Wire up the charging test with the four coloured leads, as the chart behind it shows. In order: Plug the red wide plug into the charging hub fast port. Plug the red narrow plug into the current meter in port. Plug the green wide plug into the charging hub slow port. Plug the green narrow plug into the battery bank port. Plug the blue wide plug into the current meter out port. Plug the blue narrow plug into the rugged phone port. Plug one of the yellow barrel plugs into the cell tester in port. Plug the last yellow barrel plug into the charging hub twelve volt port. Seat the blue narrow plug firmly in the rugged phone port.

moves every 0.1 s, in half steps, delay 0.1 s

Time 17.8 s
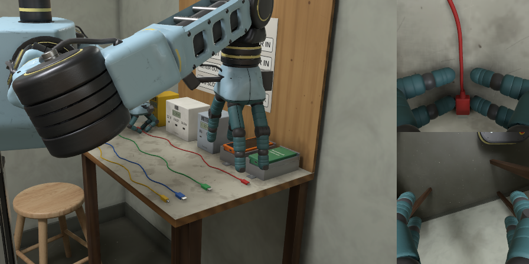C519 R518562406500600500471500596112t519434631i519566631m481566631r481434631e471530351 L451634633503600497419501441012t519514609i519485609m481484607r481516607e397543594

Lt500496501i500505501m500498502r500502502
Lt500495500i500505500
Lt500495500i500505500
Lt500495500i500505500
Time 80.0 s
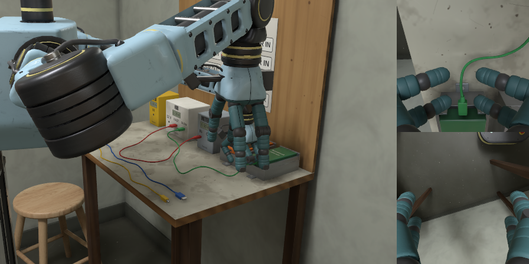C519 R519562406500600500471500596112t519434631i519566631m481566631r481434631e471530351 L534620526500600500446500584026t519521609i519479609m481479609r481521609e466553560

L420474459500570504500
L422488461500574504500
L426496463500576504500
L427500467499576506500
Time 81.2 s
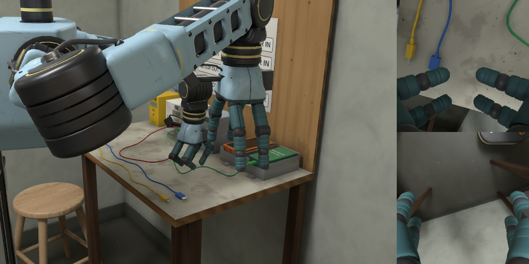C519 R519562406500600500471500596112t519434631i519566631m481566631r481434631e471530351 L499616508497600503560499580026t519521609i519479609m481479609r481521609e459550571

L450548478500544502500
L469546488500526502500
L484532496500512500500
hold
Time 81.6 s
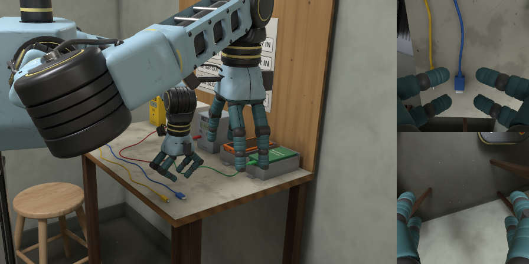C519 R519562406500600500471500596112t519434631i519566631m481566631r481434631e471530351 L490623504497600504580500560026t519521609i519479609m481479609r481521609e459553570

hold
L498500500
hold
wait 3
L498500504
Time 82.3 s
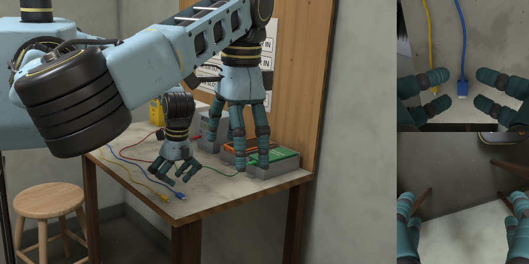C519 R519562406500600500471500596112t519434631i519566631m481566631r481434631e471530351 L490625504497600504581500559026t519521609i519479609m481479609r481521609e459554569

hold
hold
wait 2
L498512500
L500526498500502500500
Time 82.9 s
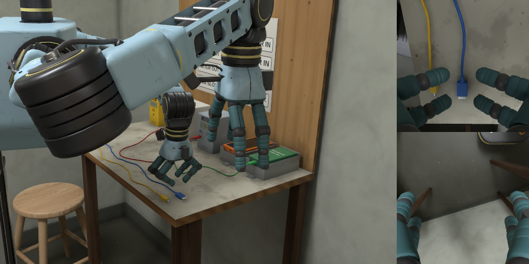C519 R519562406500600500471500596112t519434631i519566631m481566631r481434631e471530351 L490625504497600504581500559026t519521609i519479609m481479609r481521609e459554569

L500540498
L498544498
L498540500
L496532500
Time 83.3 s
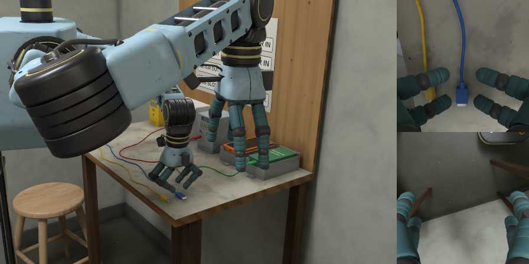C519 R519562406500600500471500596112t519434631i519566631m481566631r481434631e471530351 L490631504497600504581500558026t519521609i519479609m481479609r481521609e459557568

L498524502
L498518502t500495500i500505500m500505500r500495500
hold
Lt500495500i500505500
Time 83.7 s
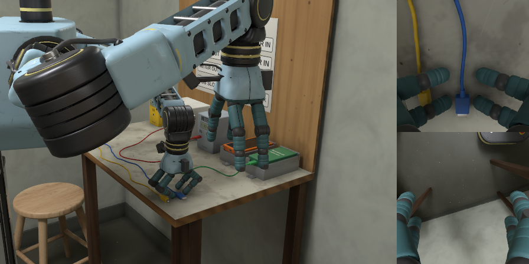C519 R518562406500600500471500596112t519434631i519566631m481566631r481434631e471530351 L490634504497600504581500558024t519520609i519479609m481480608r481520608e459558568

Lt500495500i500505500m500503501r500497501
Lt500495500i500505500m500503502r500497502
Lm500498502r500502502
Lt500496501i500504501
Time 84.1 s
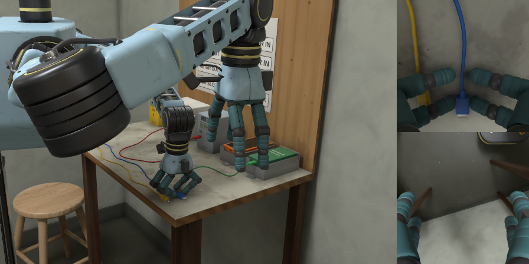C519 R518562406500600500471500596112t519434631i519566631m481566631r481434631e471530351 L490634503498600503581500558011t519513609i519486608m481485607r481515607e459559568

Lt500496501i500504501
Lt500496501i500504501
Lt500496501i500504501
Lt500496501i500504501
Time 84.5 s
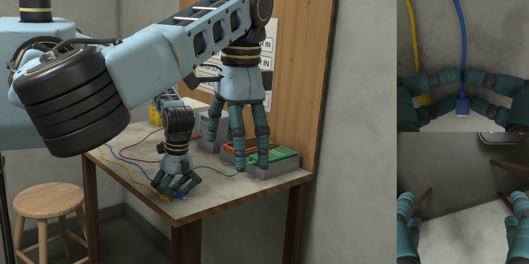C519 R518562406500600500471500596112t519434631i519566631m481566631r481434631e471530351 L490635503498600504581500558001t519508608i519491608m481485607r481515607e459559568

Lt500496501i500504501
Lt500495500i500504500
Lt500498498i500503498m500501500r500499500
Lt500494495i500510493m500509496r500491496
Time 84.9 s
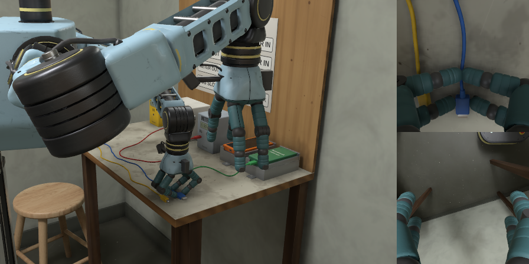C519 R518562406500600500471500596112t519434631i519566631m481566631r481434631e471530351 L490634503497600504581500558000t519505609i519492609m481484607r481516607e459559567

Lt500490491i500516486m500515490r500485490
L496508502t500489490i500517485m500516489r500484489
L496492502m500515490
L498472504t500490491i500516486r500486490
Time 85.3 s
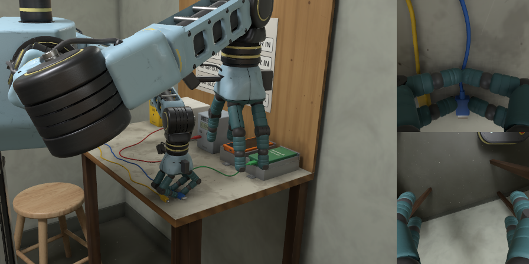C519 R518562406500600500471500596112t519434631i519566631m481566631r481434631e471530351 L490635503497600504581500558000t519504608i519493608m481486606r481513606e459559567

L496434514500490500500
L497406528500478500500
L497406560500458498500
L496428590500440500500e446460564
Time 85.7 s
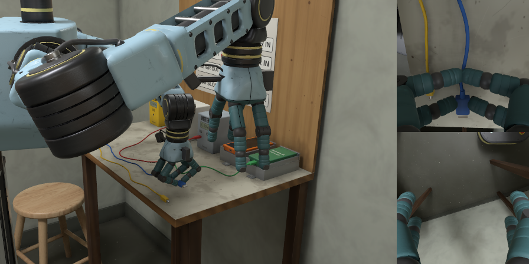C519 R519562406500600500471500596112t519434631i519566631m481566631r481434631e471530351 L490625506497600504577500564000t519504608i519493608m481487607r481513606e458555570

L498460608500428500500e432470569
L497486614500422500500
L498500608500422500500
L496506604502422500500
